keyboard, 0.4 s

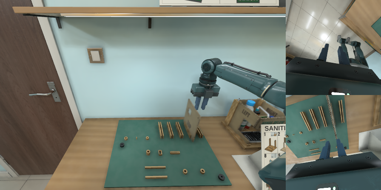R 286 362 508, 0 100 -1, 100 0 1, 22. L -433 244 22, 0 100 0, 91 0 41, 31. Base. Head -24 30. Camera 621, 0 50 87, 100 0 0

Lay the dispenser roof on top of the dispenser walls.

R> d8 f21 w52
